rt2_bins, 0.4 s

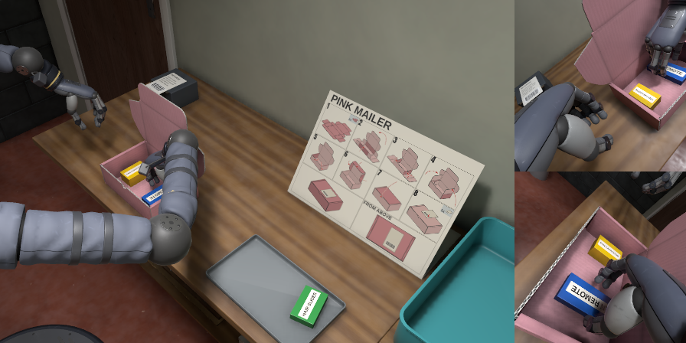R 536 -54 821, 0 0 -100, -1 100 0, 51, tips 15 13 125, 24 79 125, 6 79 125, -10 40 63, -21 40 58. L 494 194 923, -9 -24 -97, -93 36 0, 24, tips 15 -27 124, 21 -66 125, 4 -66 125, -12 -67 121, -28 -69 109. Base. Camera 41 -922 1750, 52 53 -67, 71 -71 0

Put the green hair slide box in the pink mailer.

0 128 128 174 128 128 128 121 128 128 128 128 128 128 128 128 128 128 128 129 128 128 129 128 128 128 128 128 128 191 128 128 128 128 128 128 128 128 128 128 128 128 128 128 128 128 128 128
